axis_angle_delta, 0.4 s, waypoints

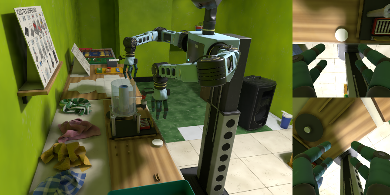R 415 -323 1023, 0 0 -100, -65 -76 0, 36, tips 19 -26 132, 19 26 131, -19 26 131, -19 -26 131. L 350 157 981, 0 1 -100, -1 -100 -1, 61, tips 19 39 131, 19 -38 131, -19 -38 131, -19 38 131. Base. Camera 640 1082 1484, -21 -89 -40, -97 23 2

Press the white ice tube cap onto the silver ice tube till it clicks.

right position: 0.0 0.0 0.0; rotation: -0.98 0.19 0.02 0.1; gripper: 3.6; thumb: 0.0 0.0 0.0; index: 0.0 0.0 0.0; middle: 0.0 0.0 0.0; ring: 0.0 0.0 0.0
left position: -0.2 0.0 -14.2; rotation: -0.87 -0.49 0.07 0.5; thumb: 0.0 0.0 0.0; index: 0.0 0.0 0.0; middle: 0.0 0.0 0.0; ring: 0.0 0.0 0.0
base: 0.0 0.0 0.0
